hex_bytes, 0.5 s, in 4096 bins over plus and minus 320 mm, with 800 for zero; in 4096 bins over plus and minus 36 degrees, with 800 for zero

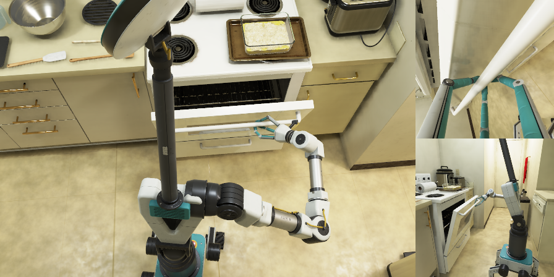R 226 1568 914, -59 55 60, 5 76 -65, 11, tips 0 -13 200, 10 6 200, -10 5 199. Base. Camera 2298, -1 88 47, 100 1 0

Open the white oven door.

786AE573BA198036AFF7080080E7F7800800800800800800800800800
